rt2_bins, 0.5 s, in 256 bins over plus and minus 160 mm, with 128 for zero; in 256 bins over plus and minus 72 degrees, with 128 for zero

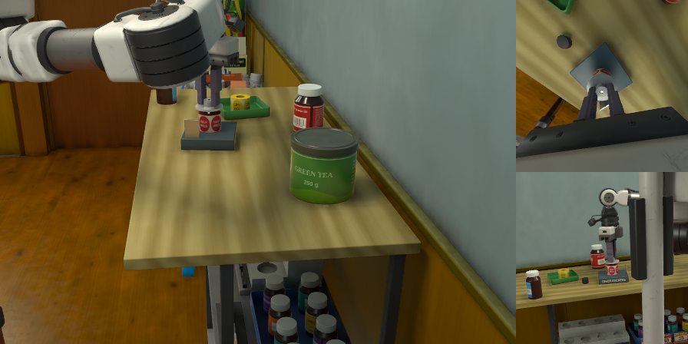R 600 60 89, 0 1 -100, 72 -69 0, 19. Base. Camera 348 -1009 394, 29 87 -39, 95 -31 1

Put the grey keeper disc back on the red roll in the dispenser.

0 128 128 118 128 128 128 233 128 128 128
